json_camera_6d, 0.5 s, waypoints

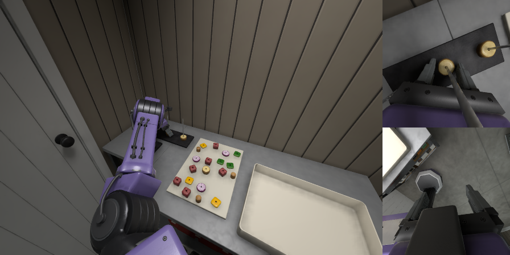R 497 348 -30, 0 81 59, 58 48 -66, 94. L -146 28 944, 32 63 71, 52 50 -69, 51. Base. Head 55 36. Camera 619, 0 -81 -59
{"right": {"position": [0.497, 0.348, -0.030], "rotation": [0.817, -0.341, 0.464, 0.576, 0.483, -0.659], "gripper": 0.094}, "left": {"position": [-0.146, 0.028, 0.944], "rotation": [0.789, -0.591, 0.167, 0.522, 0.503, -0.688], "gripper": 0.051}, "base": [0.000, 0.000, 0.000], "head": [0.957, 0.632]}

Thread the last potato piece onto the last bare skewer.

{"right": {"position": [0.497, 0.348, -0.030], "rotation": [0.817, -0.341, 0.465, 0.576, 0.483, -0.659], "gripper": 0.094}, "left": {"position": [-0.145, -0.012, 0.914], "rotation": [0.789, -0.591, 0.168, 0.523, 0.503, -0.688], "gripper": 0.051}, "base": [0.000, 0.000, 0.000], "head": [0.955, 0.631]}
